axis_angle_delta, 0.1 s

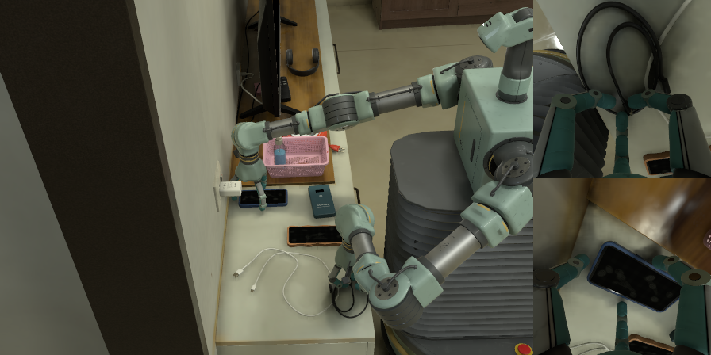R 667 -240 18, 0 -1 -100, -100 0 0, 100, tips 0 -60 147, 48 28 147, -50 29 146. L 386 121 4, 0 0 -100, 97 24 0, 19, tips 0 18 133, 16 -9 132, -15 -9 132. Base. Camera 506 1217 1280, 6 -77 -63, -100 -2 -7

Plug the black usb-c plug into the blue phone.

right position: 0.0 0.0 0.0; rotation: 0.21 -0.70 -0.68 0.1; gripper: 10.0; thumb: 0.0 0.0 0.0; index: 0.0 0.0 0.0; middle: 0.0 0.0 0.0
left position: 0.0 -0.1 -0.3; gripper: 2.0; thumb: 0.0 0.0 0.0; index: 0.0 0.0 0.0; middle: 0.0 0.0 0.0
base: 0.0 0.0 0.0
